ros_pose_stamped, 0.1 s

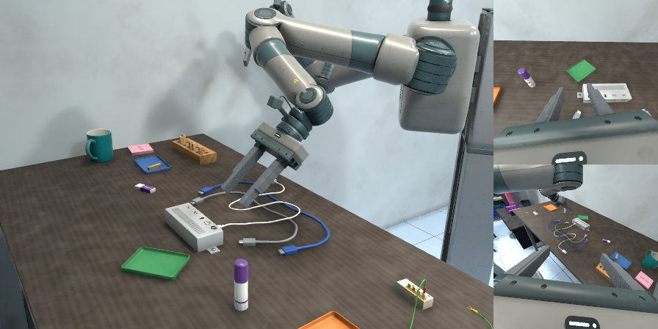R 561 -36 1117, -5 85 -53, 100 3 -5, 128. L 443 608 938, 52 55 -66, 80 -58 15, 56. Camera 129 1504 1369, 29 -89 -36, -95 -31 0
right_pose: {position: {x: 0.5607, y: -0.0358, z: 1.1172}, orientation: {x: -0.618, y: -0.618, z: -0.323, w: 0.363}}
right_gripper: {position: 0.1280}
left_pose: {position: {x: 0.4435, y: 0.6079, z: 0.9377}, orientation: {x: -0.797, y: -0.441, z: -0.393, w: 0.125}}
left_gripper: {position: 0.0560}

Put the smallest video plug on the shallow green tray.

right_pose: {position: {x: 0.5606, y: -0.0361, z: 1.1174}, orientation: {x: -0.618, y: -0.618, z: -0.323, w: 0.363}}
left_pose: {position: {x: 0.4680, y: 0.5544, z: 0.9072}, orientation: {x: -0.814, y: -0.423, z: -0.373, w: 0.142}}
left_gripper: {position: 0.0480}
